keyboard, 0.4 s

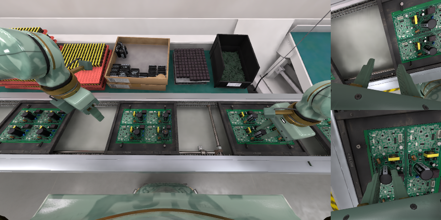R 379 405 159, -2 100 1, -13 -1 99, 24. L -243 323 192, 0 100 0, 88 0 -47, 46. Base. Head 0 57. Camera 497, 0 84 54, 100 0 0

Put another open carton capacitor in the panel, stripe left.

R> f4 x24
